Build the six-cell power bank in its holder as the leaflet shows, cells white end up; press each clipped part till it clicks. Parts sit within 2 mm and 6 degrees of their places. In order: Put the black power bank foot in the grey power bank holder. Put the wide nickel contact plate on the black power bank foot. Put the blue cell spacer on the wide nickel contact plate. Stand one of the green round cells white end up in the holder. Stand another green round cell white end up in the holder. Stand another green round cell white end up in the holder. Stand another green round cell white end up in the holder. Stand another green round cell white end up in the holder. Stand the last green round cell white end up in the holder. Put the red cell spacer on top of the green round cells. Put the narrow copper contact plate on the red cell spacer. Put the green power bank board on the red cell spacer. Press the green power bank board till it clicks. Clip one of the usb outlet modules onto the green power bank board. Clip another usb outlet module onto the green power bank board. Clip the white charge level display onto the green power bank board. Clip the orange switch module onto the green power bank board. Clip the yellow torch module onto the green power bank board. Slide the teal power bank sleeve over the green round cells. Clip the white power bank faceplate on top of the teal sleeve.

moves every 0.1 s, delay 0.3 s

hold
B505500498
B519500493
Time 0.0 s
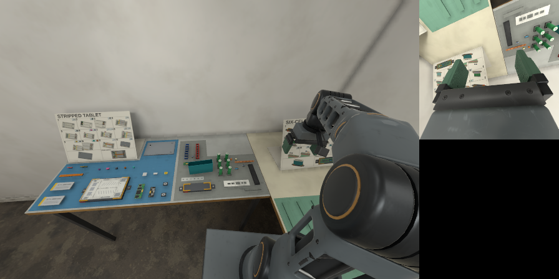C543 R588602340500600501400500506094e551541264

B534500488
B542499484
B541499484
B530500489
hold
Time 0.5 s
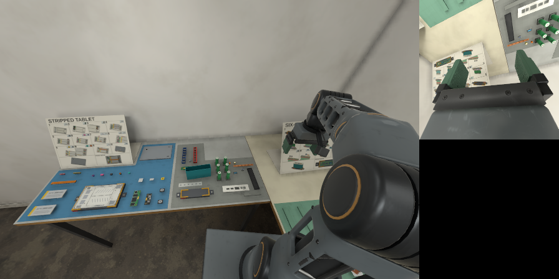C543 R588602339500600501400500506094e551541262

hold
hold
hold
hold
hold
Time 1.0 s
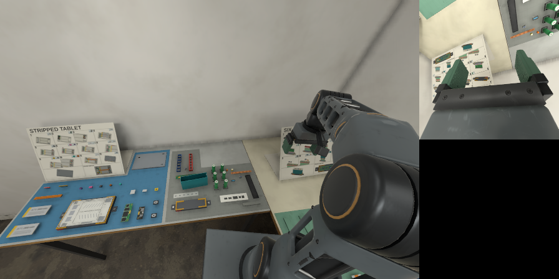C543 R588602340500600501400500506094e551541265

R497506500500499500460
R494513500500499500460
R488525499500497500460
R484535499500496500460
R481543500500495500460
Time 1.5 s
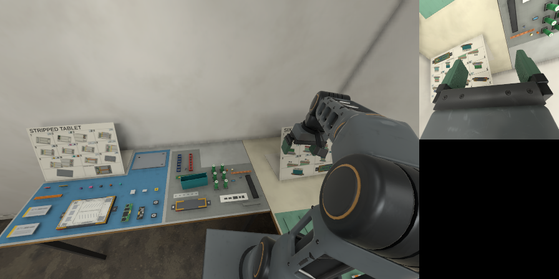C543 R586606340500600501400500505084e551541264

R479547500500495500467
R478548499500495500500
R478549499500495500500
R479548499500495500500
R479549499500495500500
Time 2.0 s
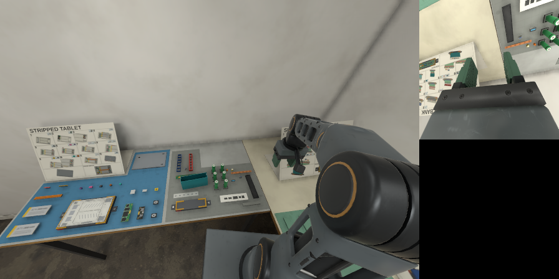C543 R577627339500600500400500497044e551542267

R479548499500495500500
R479548499500495500500
R481545500500496500500
R484540500500496500500
R488529499
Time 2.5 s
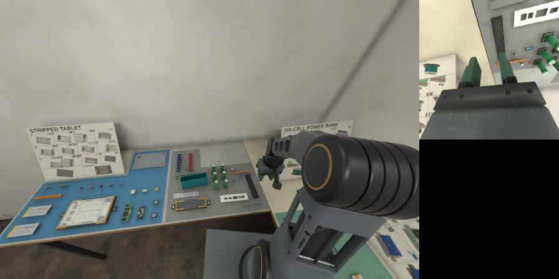C543 R564656339501600500401501487038e552545280

R492518499501499501500
R497508500501499501500
hold
R500500500500500500500
hold
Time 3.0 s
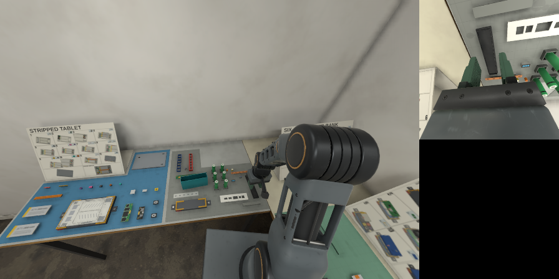C543 R560667339500600500401500484038e552549290

R500500500
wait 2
R500501503
R500504507
R501511510500501500500
R501517510
R500518506
R500516503
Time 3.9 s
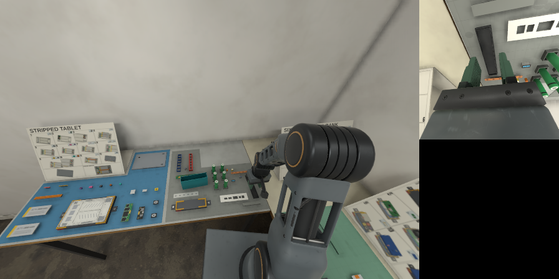C543 R560668341500600500401500484038e553550294

R500512501
R500508500
R500504500
hold
hold
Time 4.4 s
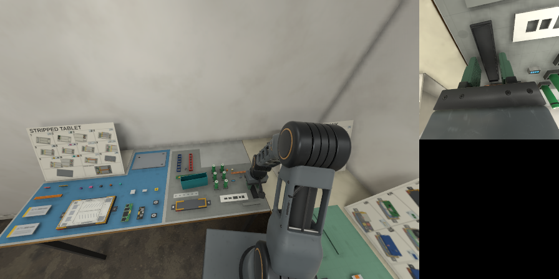C543 R560677343500600500401500485038e554555300

R500500500500500500462
hold
hold
hold
hold
hold
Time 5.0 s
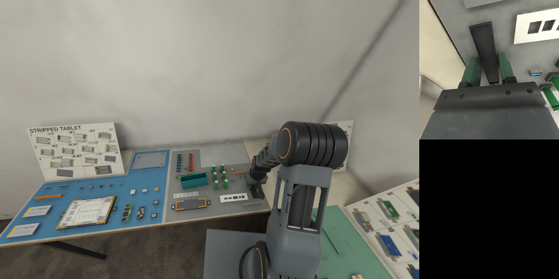C543 R560677343500600500401500485026e554555301

hold
hold
R500492500
R497484499500502500500
R487473498500507500500
R475467496500513500500
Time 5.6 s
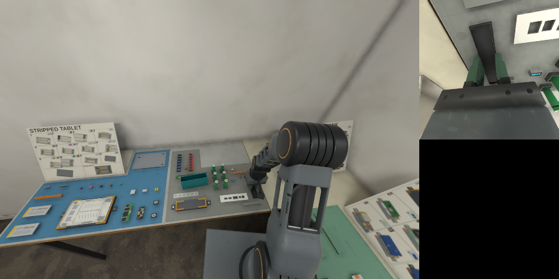C543 R560676343500600500401500485025e554554300

R463467494500519500500
R455472493500524500500
R449479492500527500500
R446483492500529501500
R445487492500529501500
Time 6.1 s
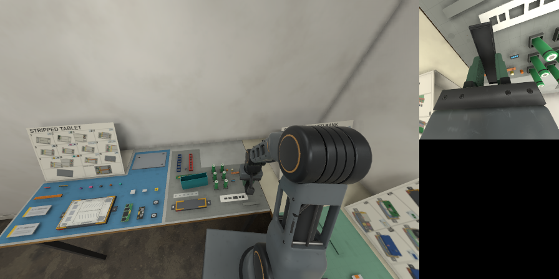C543 R545661341501600501401501512025e546547286

R444490492500530501500
R443494491500530501500
R444497491500530501500
R444501492500530501500
R442504492500530500500
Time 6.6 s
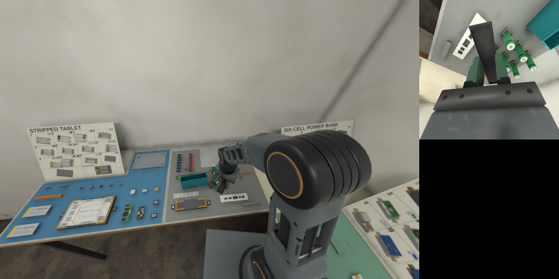C543 R516654336500600501421500561025e538545280

R444509491500529500500
R446513491500529501500
R450519492500527501500
R458523494500522501500
R472521496500515501500
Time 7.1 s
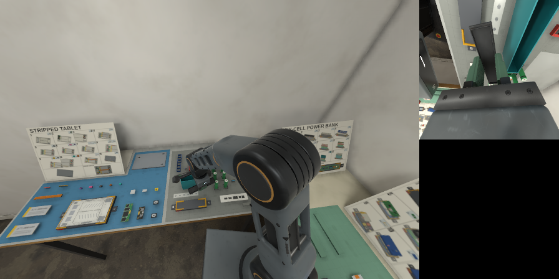C543 R484658331501600500468500595025e525549283

R484516498500509501500
R493508499
R498503500
hold
hold
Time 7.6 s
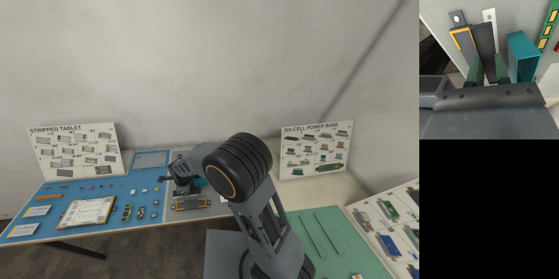C543 R473666329500600500488500599025e515555288

hold
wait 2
R503500494
R507501487
R511505479
R513510475
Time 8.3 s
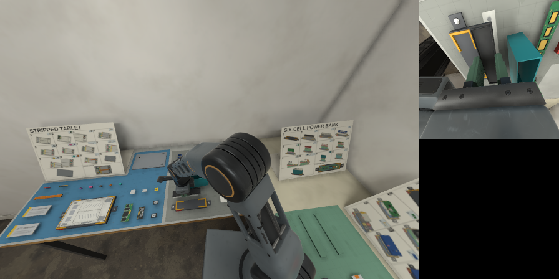C543 R474666327500600500488500599025e515555287

R510515480
R506517489
R502515496
R501509499
R500506500
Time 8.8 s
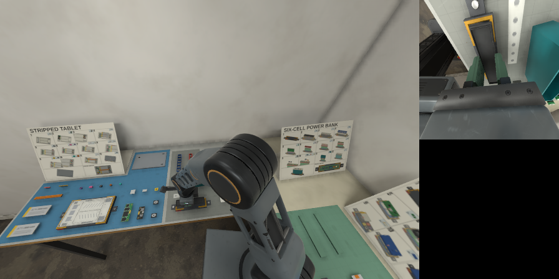C543 R479673318500600500488500599025e515554285

R500506499
R500508499
R500509499
R500509499499500500500
R500508499
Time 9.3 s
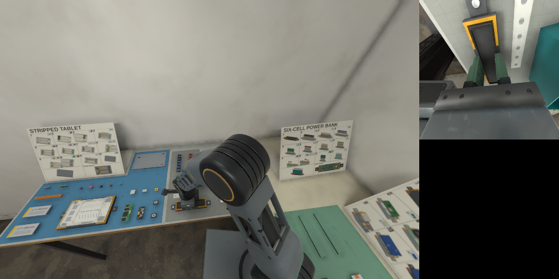C543 R479674319499600500487500599025e514555286

R500505499
R500501499
R500500499
hold
hold
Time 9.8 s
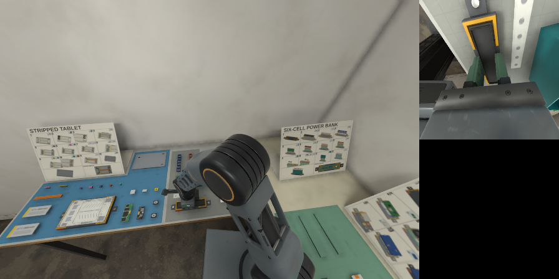C543 R479674319499600500487500599025e514555286

R500500500500500500500
hold
hold
hold
R500500500500500500510
R500500500500500500509
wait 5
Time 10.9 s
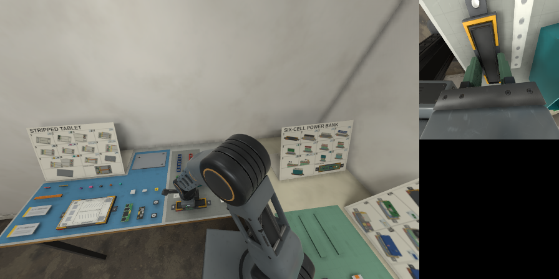C543 R479674319499600500487500599034e514555286

hold
R499493500
R497485502
R488476509
R477470517500499499500
R470470523
R469474524
R475483519
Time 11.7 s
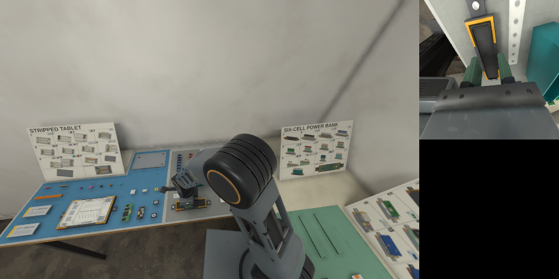C543 R475667321499600500487500599034e516553284

R483490512
R492496506
hold
hold
hold
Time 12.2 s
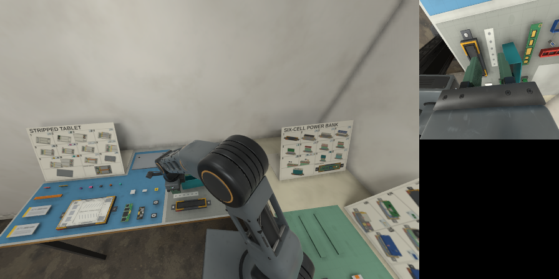C543 R463656330500600500486500599034e513555286

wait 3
R497500499
R495500499
R493502498
R492504498
R494509499
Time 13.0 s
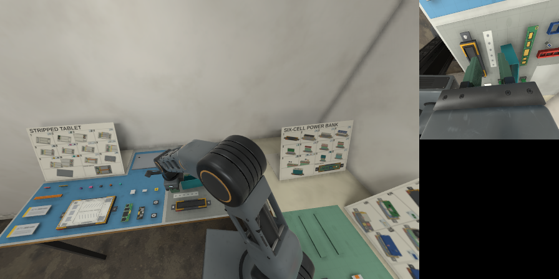C543 R462656330500600500487500599034e512556286

R498513500
R500515500
R500516500
R500516500
R500516500
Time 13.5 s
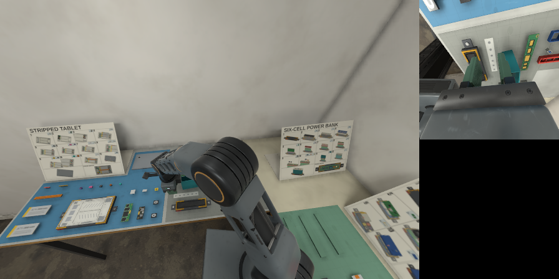C543 R459661330500600500486500599034e509558288

R500515500
R500516500
R501516500
R501515500
R500515500
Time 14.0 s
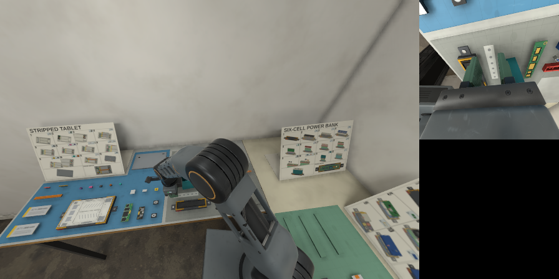C543 R459669330500600500487500599034e506562291

R499515500
R500512500
R501507500
R501504500
R500504499
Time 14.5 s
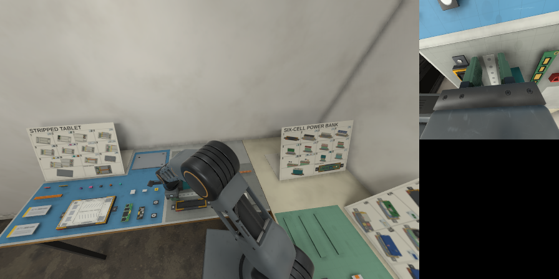C543 R459678330500600500487500599034e503566293

hold
hold
hold
hold
R501504500
hold
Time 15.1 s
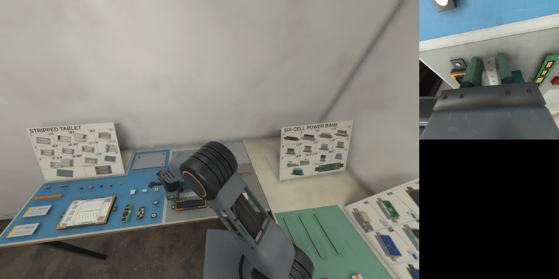C543 R459679330499600500487500599034e503566294

hold
R501504500500500500486
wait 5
R500503500
hold
hold
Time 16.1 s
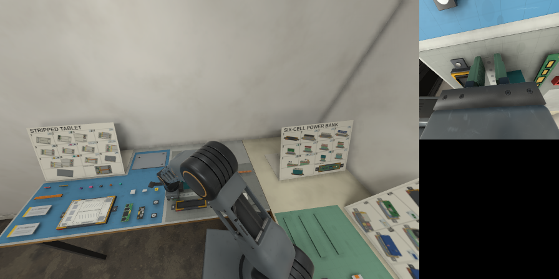C543 R459679330499600501487499599021e503566294

R499501499500500501500
R497499499499500503500
R495498499499500506500
R496498500499500506500
R498497500
R499495500500500500500
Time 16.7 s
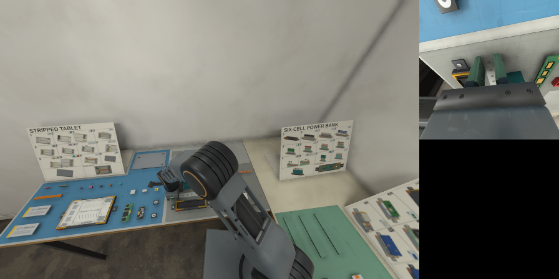C543 R458678330495600499487500599021e504566293

R500488499
R501482497
R505484493
R509490488500500499500
R516496480500500497500
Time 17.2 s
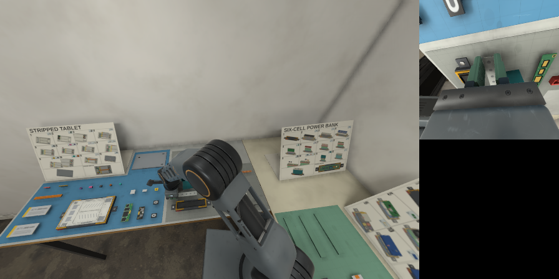C543 R458672329493600499487500599021e506563292

R521499474501501497500
R519501477501501498500
R514502484500500498500
R506502492
R502501497
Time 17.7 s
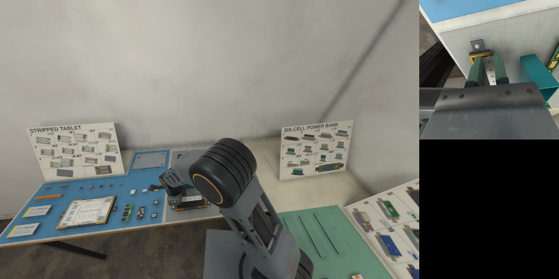C543 R467671318496600500487499599021e510557285

hold
hold
hold
R500501501500500501500
R501503501499500502500
R501504500
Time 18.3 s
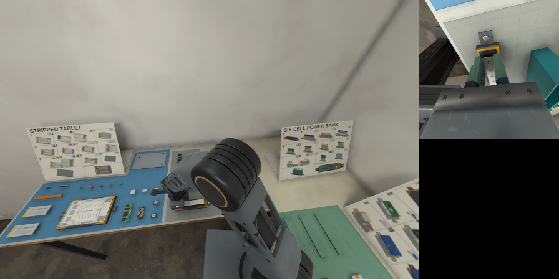C543 R468672317497600500487500599021e511556285

R501504500
hold
hold
hold
R500500500500500500508
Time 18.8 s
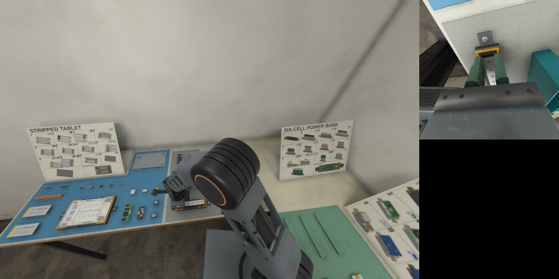C543 R468673317496600499487500599021e510557286

hold
hold
hold
hold
hold
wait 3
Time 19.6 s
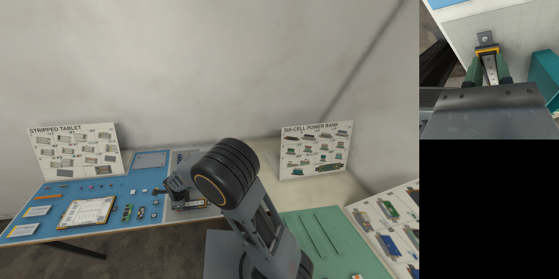C543 R468673317496600499487500599029e510557286

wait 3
R500493500
R499485502500498500506
R498474508501494500500
R496466517501488500500
R494464529501479500500
R493469538501472499500
R491477543501468499500
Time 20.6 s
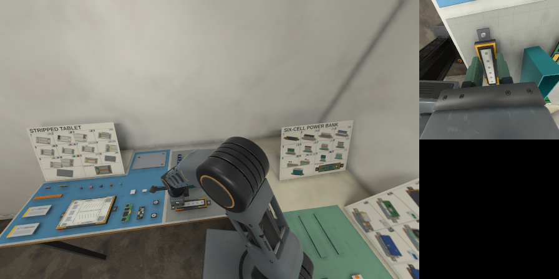C543 R467661322495600500474499597035e515553283

R491484545501466499500
R491491546501466499500
R491498546501466499500
R490505546501465499500
R490510546501465499500
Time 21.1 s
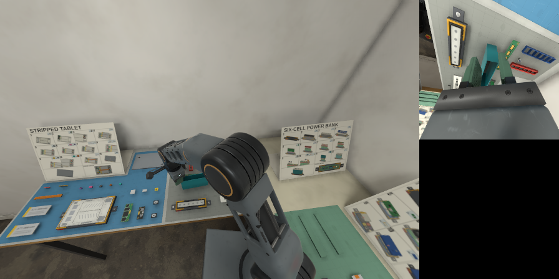C543 R463651343497600500428498570035e514558291

R491517545501466500500
R492524543501468500500
R493529538501472499500
R493529530501477499500
R495523520500484500500
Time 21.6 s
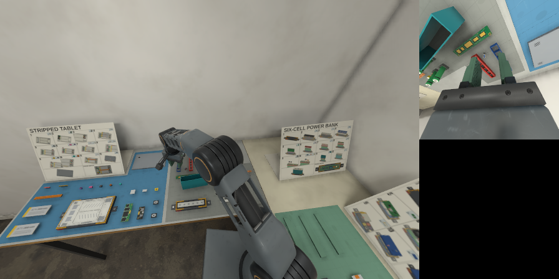C543 R458658367499600500401499515035e507575307

R498516511500491501500
R499508505501496501500
R499502501501499500500
R499500500
hold
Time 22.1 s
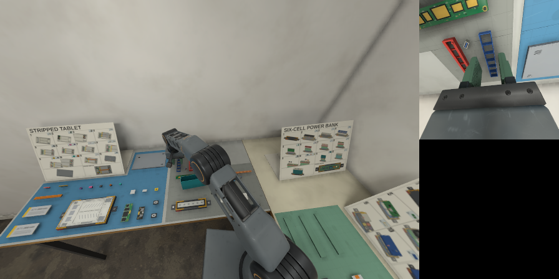C543 R455668377500600500401500488035e503589314

hold
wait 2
R500503505
R500508510500501500500
R501515511
R501519507
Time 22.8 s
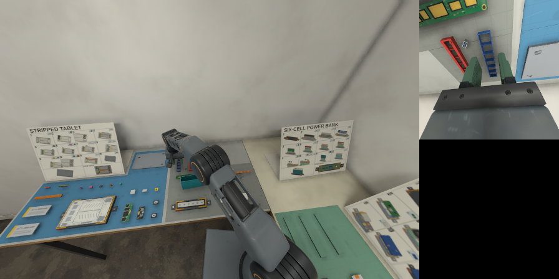C543 R455668378500600501401500489035e503590314

R500517503
R500512501
R500506500
hold
hold
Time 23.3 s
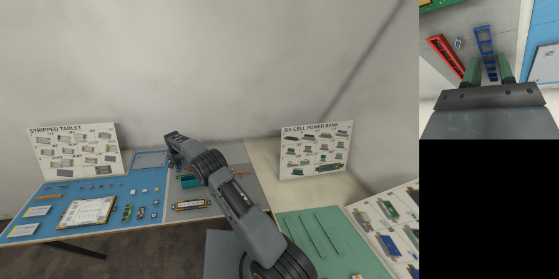C543 R455676381500600500401500489035e502598317

R500499500500500500465
hold
hold
hold
hold
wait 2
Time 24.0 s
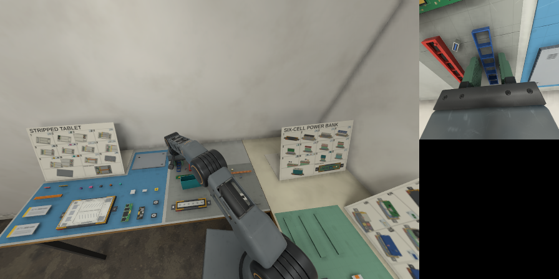C543 R455677381500600500401500489032e502598317

hold
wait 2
R500493500
R501485497500502500500
R505473489500508501500
R508466478500516500500
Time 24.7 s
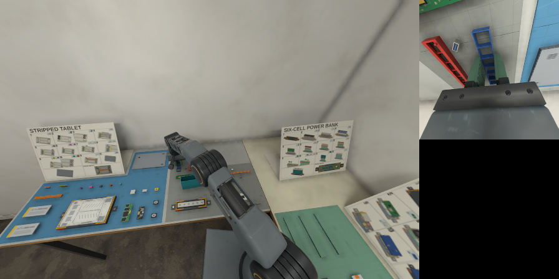C543 R455677381500600500401500489021e502597317

R512463467500523500500
R515467460500528500500
R517471455499532500500
R518476452499534500500
R518482451499535500500
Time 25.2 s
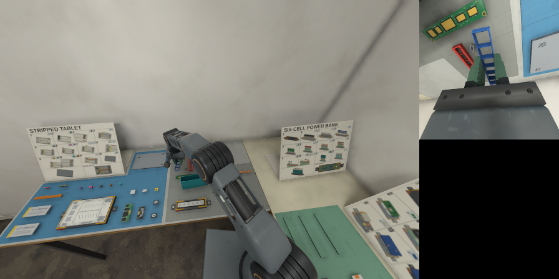C543 R460660368499600501402499521021e508574307

R519487449499536499500
R519494449499536499500
R518502449499536500500
R518513451499535500500
R517523455500532500500
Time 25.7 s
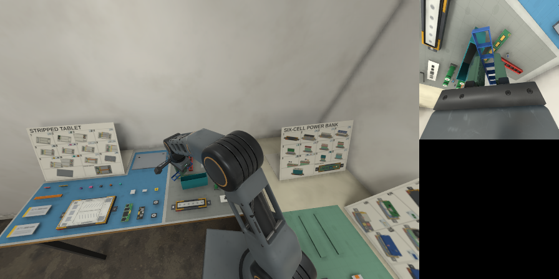C543 R469651345499600501430499571021e517555289

R514532464500526500500
R510536473499519500500
R506530484499512500500
R503520492500506500500
R502509496500502500500
